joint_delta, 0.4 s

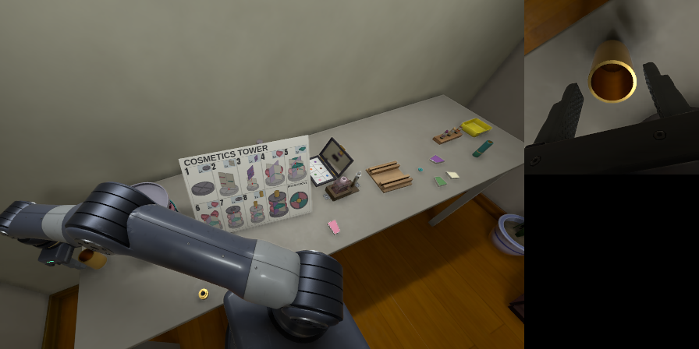R joints -55 72 36 0 72 -23, 433 531 83, 0 0 -100, 98 -22 0, 62. Torso joints 521. Base. Camera 10 126 760, 57 -25 -78, -39 -92 0

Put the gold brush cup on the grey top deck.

R500521502500476500500 B500500500
